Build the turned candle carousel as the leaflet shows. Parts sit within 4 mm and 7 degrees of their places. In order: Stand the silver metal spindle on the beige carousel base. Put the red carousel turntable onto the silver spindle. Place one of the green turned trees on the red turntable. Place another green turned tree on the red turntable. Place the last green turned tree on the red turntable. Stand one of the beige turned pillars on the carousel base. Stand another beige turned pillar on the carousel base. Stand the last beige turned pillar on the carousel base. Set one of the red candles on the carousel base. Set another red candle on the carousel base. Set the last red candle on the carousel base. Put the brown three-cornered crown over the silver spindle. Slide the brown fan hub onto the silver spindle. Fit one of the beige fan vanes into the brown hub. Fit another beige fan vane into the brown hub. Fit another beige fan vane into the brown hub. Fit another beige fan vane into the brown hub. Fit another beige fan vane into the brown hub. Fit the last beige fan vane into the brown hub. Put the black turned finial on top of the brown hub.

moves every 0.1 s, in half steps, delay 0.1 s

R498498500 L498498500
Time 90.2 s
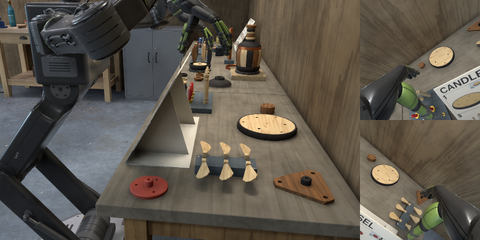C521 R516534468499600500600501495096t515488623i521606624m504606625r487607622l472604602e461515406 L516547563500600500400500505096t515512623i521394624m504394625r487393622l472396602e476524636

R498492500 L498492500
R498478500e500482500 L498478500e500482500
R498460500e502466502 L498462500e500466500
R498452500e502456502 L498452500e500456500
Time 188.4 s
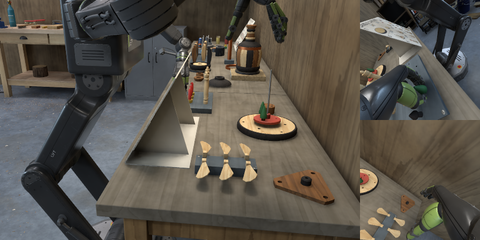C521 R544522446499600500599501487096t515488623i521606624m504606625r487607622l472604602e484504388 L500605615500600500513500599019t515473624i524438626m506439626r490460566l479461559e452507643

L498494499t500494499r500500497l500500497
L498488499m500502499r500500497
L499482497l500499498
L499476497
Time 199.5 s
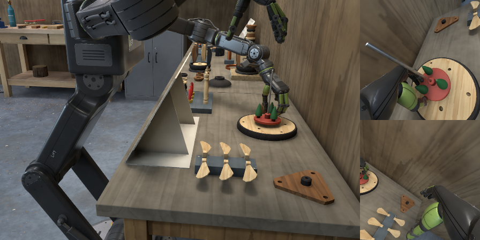C521 R544522446499600500599501487096t515488623i521606624m504606625r487607622l472604602e484503388 L589599531498600500438499579038t515480624i524427625m506428625r490460563l478461557e522535603

L498482499t500499500r500500502
L497468501l500500501
L497454501
L499450502e504474506
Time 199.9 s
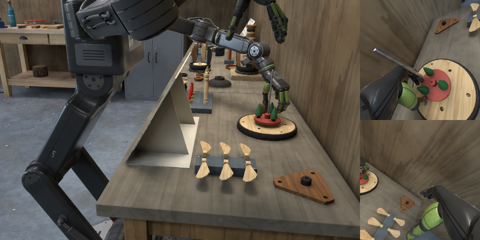C521 R544522446499600500599501487096t515488623i521606624m504606625r487607622l472604602e484503388 L588596531498600500438499579036t515479624i524428625m506428625r490460566l478461559e523534604

L497456501e505476504
L498468499e501486503
L498482499e503494497
hold
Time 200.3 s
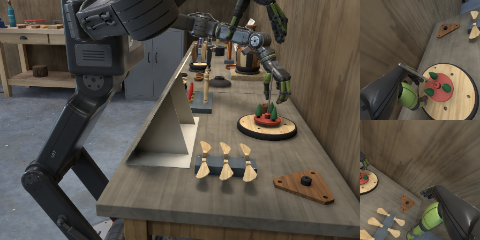C521 R544522446499600500599501487096t515488623i521606624m504606625r487607622l472604602e484504388 L589587531498600500438499579036t515479624i524428625m506428625r490460566l479461559e523529605

hold
hold
L495480502t500501500i500499500m500499500
L491462507498498499500
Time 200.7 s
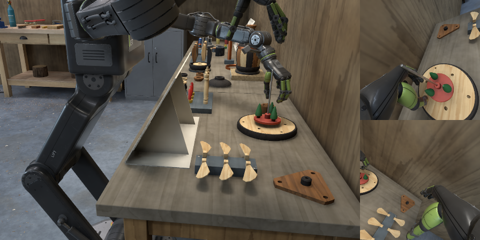C521 R544522446499600500599501487096t515488623i521606624m504606625r487607622l472604602e484503388 L589586532497600500438498579036t515479624i524428625m506428625r490460566l479461559e523529605

L481442525498496499500
L468434544500496500500
L457436563501494498500
L448444575500494500500
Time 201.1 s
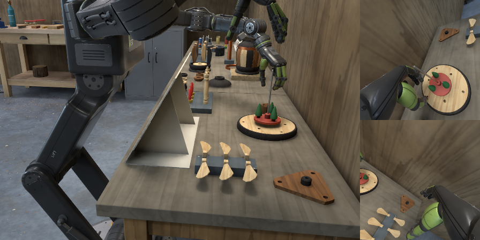C521 R544522446499600500599501487096t515488623i521606624m504606625r487607622l472604602e484503388 L584574538498600499436500577038t515480624i524427626m506427625r490460566l479461559e519524612

L444456582500494500500
L443464584500492500500
L440474585502492501500
L440478587502492501500
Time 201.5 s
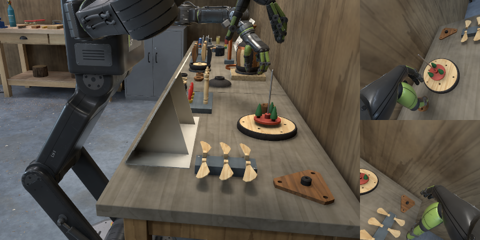C521 R544522446499600500599501487096t515488623i521606624m504606625r487607622l472604602e484503388 L572565556499600499432500573038t515480624i524427626m506427625r490460566l479461559e505520627

L437482588500492500500
L438486586499492502500
L437490588500492500500
L440494587500494500500
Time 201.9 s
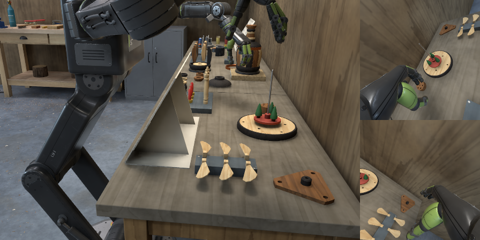C521 R544522446499600500599501487096t515488623i521606624m504606625r487607622l472604602e484503388 L558562575500600499427500568038t515480624i524427626m506427625r490460566l479461559e485516639

L439498589500494500500
L439502589500492500500e401482516
L440508587500492500500
L441514583500494500500
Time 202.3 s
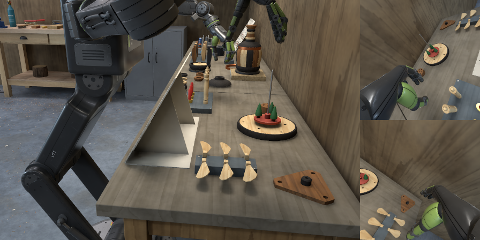C521 R544522446499600500599501487096t515488623i521606624m504606625r487607622l472604602e484504388 L545562595501600499423501564038t515480624i524427626m506427625r490460566l479461559e462511643

L447524572502496501500
L459530557502496501500
L474530537
L485526518500498500500
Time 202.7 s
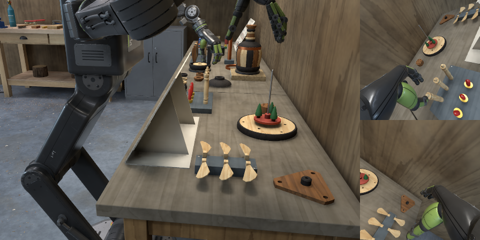C521 R544522446499600500599501487096t515488623i521606624m504606625r487607622l472604602e484504388 L535568609501600500421501562038t515480624i524427626m506427625r490460566l479461559e446507643

L494516506
hold
hold
hold
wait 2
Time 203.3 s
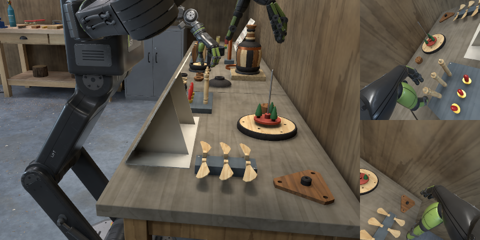C521 R544522446499600500599501487096t515488623i521606624m504606625r487607622l472604602e484504388 L534571611501600500421501561038t515480624i524427626m506427625r490460566l479461559e444507642

L499498496
hold
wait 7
L496518499
L496542501
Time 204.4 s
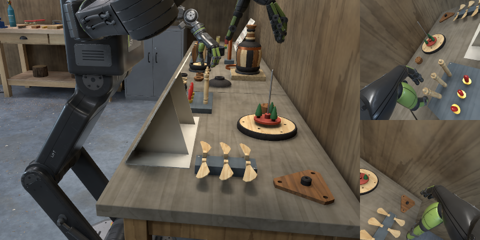C521 R544522446499600500599501487096t515488623i521606624m504606625r487607622l472604602e484504388 L534571611501600500421501561038t515480624i524427626m506427625r490460566l479461559e444507642

L497556501
L497558501
L497548501
L498536499
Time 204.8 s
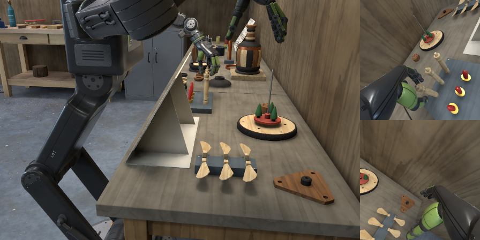C521 R544522446499600500599501487096t515488623i521606624m504606625r487607622l472604602e484504388 L534583611501600500421501561038t515480624i524427626m506427625r490460566l479461559e447508643

L499524497
L496516499
hold
hold
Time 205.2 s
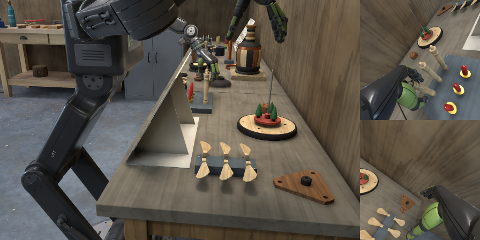C521 R544522446499600500599501487096t515488623i521606624m504606625r487607622l472604602e484504388 L534589611501600500421501561038t515480624i524427626m506427625r490460566l479461559e450508643

L499498497
hold
Lt500495500i500505500m500505500
hold
Lt500495500i500506500m500505500
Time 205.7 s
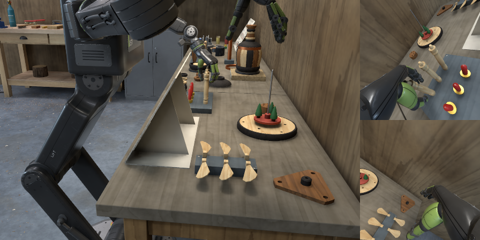C521 R544522446499600500599501487096t515488623i521606624m504606625r487607622l472604602e484504388 L534590611501600500421501561033t515478625i524429626m506429626r490460566l479461559e450508643

Lt500495500i500506500m500505500
Lt500496500i500506500m500505500
Lt500496500i500506500m500505500
Lt500495500i500506500m500505500
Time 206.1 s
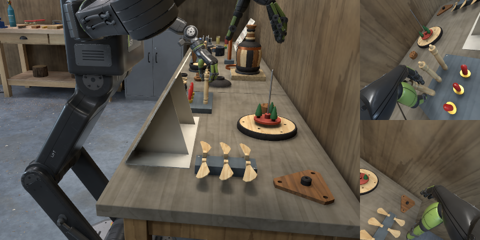C521 R544522446499600500599501487096t515488623i521606624m504606625r487607622l472604602e484504388 L534590611501600500421501561021t515472625i524436626m506435626r490460566l479461559e450508643

Li500506500m500505500
Lt500495500i500506500m500506500
Lt500500499i500501500m500506500
Lt500498499i500502499m500501499
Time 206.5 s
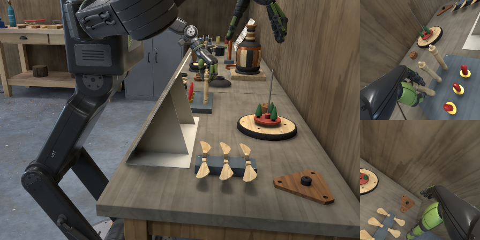C521 R544522446499600500599501487096t515488623i521606624m504606625r487607622l472604602e484504388 L534589611501600500421501561013t515469625i524441626m506441626r490460566l479461559e450508643

Lt500495499i499504499m500501499r500500499l500500499
Lt500493499r500500498l500500498
L498490499t500494499r500500497
L496482499
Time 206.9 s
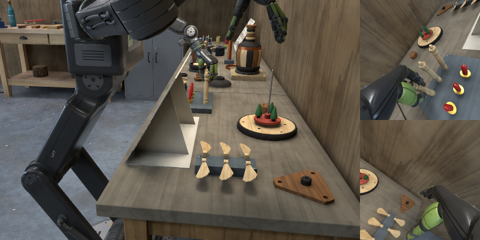C521 R544522446499600500599501487096t515488623i521606624m504606625r487607622l472604602e484504388 L534589611501600500421501561013t515469625i524442626m506441626r490460565l478461558e450508643

L499474497
L499468497
L498466499e485504499
L498468499
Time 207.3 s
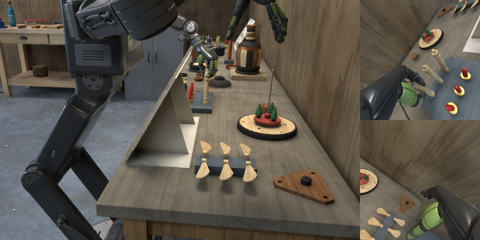C521 R544522446499600500599501487096t515488623i521606624m504606625r487607622l472604602e484504388 L534584611501600500421501561013t514469625i524442626m506441626r491460563l478461557e448508643

L499480497
L496492499
hold
hold
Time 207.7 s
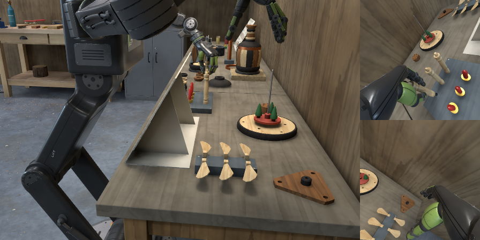C521 R544522446499600500599501487096t515488623i521606624m504606625r487607622l472604602e484504388 L534581611501600500421501561013t514469625i524442626m506441626r491460563l478461557e446508643

L499480497t502495499l500499499
L500464494
L507456475500494500500
L517458451500488500500
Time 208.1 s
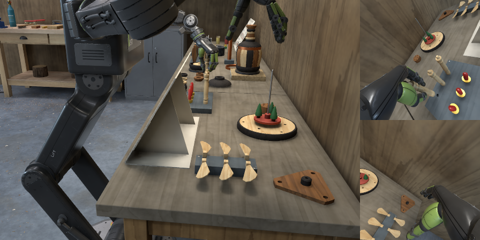C521 R544522446499600500599501487096t515488623i521606624m504606625r487607622l472604602e484504388 L534576610501600500421501561013t515469625i524442626m506441626r491460563l478460557e445508643

L527470425499484502500
L532484409499480502500
L535490400500474500500
L536492403500472500500
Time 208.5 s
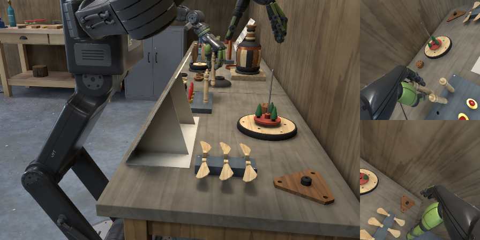C521 R544522446499600500599501487096t515488623i521606624m504606625r487607622l472604602e484503388 L540571594500600500413500550013t515469625i524442626m506441626r491460563l478460557e453508643

L535494402500470500500
L535496402501468498500
L535498402501466498500
L535500402500466500500e629534452
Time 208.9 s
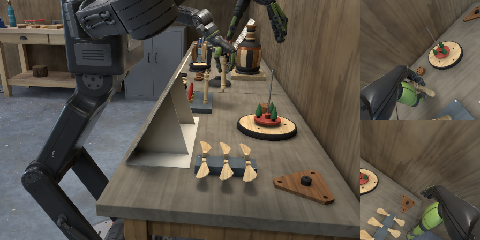C521 R544522446499600500599501487096t515488623i521606624m504606625r487607622l472604602e484503388 L549570572500600500404500529013t515469625i524442626m506441626r491460563l478460557e475514641

L534500404498466499500e626528438
L535500402501466498500e625530423
L535504402500466500500e621526405
L535506402500468500500e606526398
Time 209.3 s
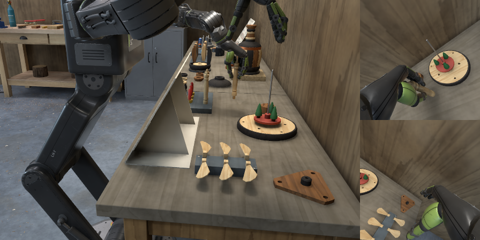C521 R544522446499600500599501487096t515488623i521606624m504606625r487607622l472604602e484503388 L557571551500600500400500504013t515469625i524442626m506441626r491460563l478460557e503521628

L533506401500470500500e592528388
L532508403500470500500e578520388
L533514406501472498500
L533516408501476498500
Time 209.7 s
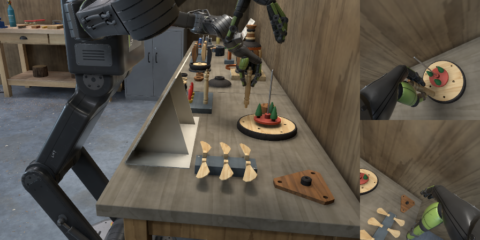C521 R544522446499600500599501487096t515488623i521606624m504606625r487607622l472604602e484503388 L565573530500600499402500481013t515469625i524442626m506441626r491460563l478460557e524526605

L527518418498480499500
L521520435498484499500
L513524458501490498500
L508522477501494498500
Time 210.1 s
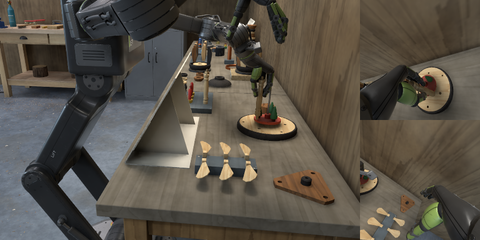C521 R544523445499600500599501487096t515488623i521606624m504606625r487607622l472604602e484503388 L571578514500600499406500467013t515469625i524442626m506441626r491460563l478460557e532531584

L503512491
hold
L499498504498500499500
L499498504
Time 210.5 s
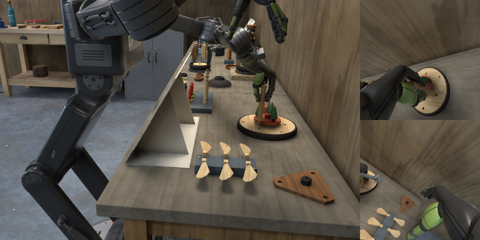C521 R544522445499600500599501487096t515488623i521606624m504606625r487607622l472604602e484503388 L572581511500600500406500465013t515469625i524442626m506441626r491460563l478460557e532533579

hold
L497498501
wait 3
L498504499
L498510499
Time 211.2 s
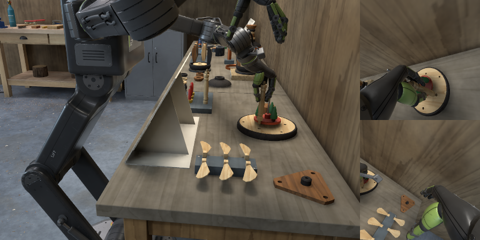C521 R544522445499600500599501487096t515488623i521606624m504606625r487607622l472604602e484503388 L572581512501600499406500465013t515469625i524442626m506441626r491460563l478460557e532533579

L498512499
L500510500
L499508502
L497508503e501498498
